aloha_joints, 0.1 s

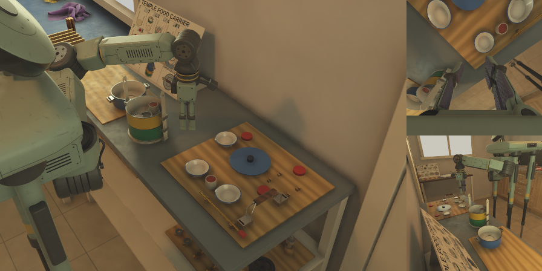R joints -74 105 70 117 67 100 -7, 611 80 970, 0 0 -100, -66 -75 0, 45. Torso joints 614. Base. Camera 36 -776 1742, 46 63 -63, 80 -59 0
[-1.290, 1.837, 1.215, 2.051, 1.164, 1.749, -0.123, 0.38, 0.614, 0.000, 0.000, 0.000]

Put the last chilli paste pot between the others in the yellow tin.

[-1.198, 1.813, 1.254, 2.116, 1.198, 1.703, -0.098, 0.38, 0.614, 0.000, 0.000, 0.000]
